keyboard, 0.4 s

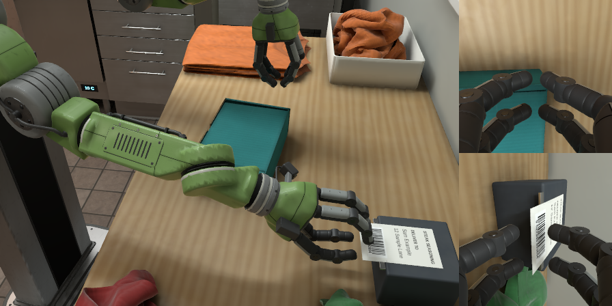R 193 530 455, 89 43 -12, 43 -90 -6, 26, tips 19 -22 145, 18 19 145, -18 21 145, -18 -20 145. L 109 477 858, 15 99 -5, 94 -16 -29, 7, tips 18 12 146, 18 -11 146, -18 -11 146, -18 11 146. Base. Camera 613, 0 63 78, 100 0 0

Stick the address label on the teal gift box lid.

R> d7 f3 s1 x2 thumb 0 -6 4 index 0 12 5 middle 0 12 5 ring 0 -11 5
